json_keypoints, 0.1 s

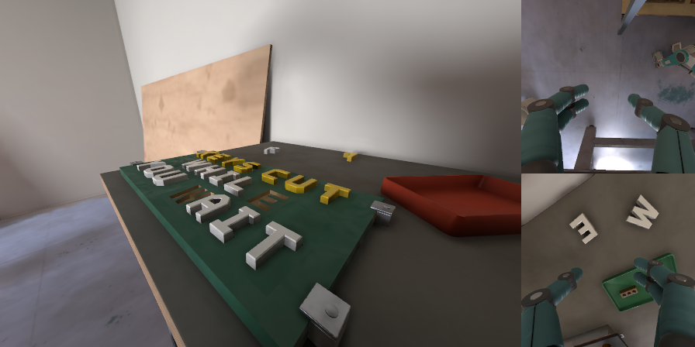R 406 -607 93, 0 0 -100, -76 -65 0, 73, tips 0 -46 146, 12 44 147, -12 45 147. L 251 637 153, 0 0 -100, -43 -90 0, 56, tips 0 37 145, 12 -35 147, -12 -36 146. Base. Camera 183 31 130, 88 32 -34, 34 -94 0
{"right": {"points": [405.5, -606.9, 212.7, 440.8, -576.5, 92.8, 370.3, -637.1, 92.7], "thumb": [0.0, -45.6, 145.5], "index": [11.5, 44.1, 146.7], "middle": [-11.5, 44.6, 146.6]}, "left": {"points": [250.8, 636.3, 272.7, 234.9, 602.2, 152.6, 267.7, 670.8, 152.9], "thumb": [0.0, 37.4, 145.4], "index": [11.5, -35.4, 146.6], "middle": [-11.5, -36.1, 146.4]}, "base": [0.0, 0.0, 0.000]}

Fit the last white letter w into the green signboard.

{"right": {"points": [403.6, -668.3, 201.1, 446.5, -651.3, 80.9, 359.6, -685.0, 81.3], "thumb": [0.0, -45.9, 145.5], "index": [11.5, 43.8, 146.8], "middle": [-11.5, 44.2, 146.8]}, "left": {"points": [251.3, 636.3, 272.7, 235.4, 602.3, 152.5, 268.1, 670.8, 152.8], "thumb": [0.0, 37.1, 145.3], "index": [11.5, -36.1, 146.7], "middle": [-11.5, -36.3, 146.3]}, "base": [0.0, 0.1, 0.000]}
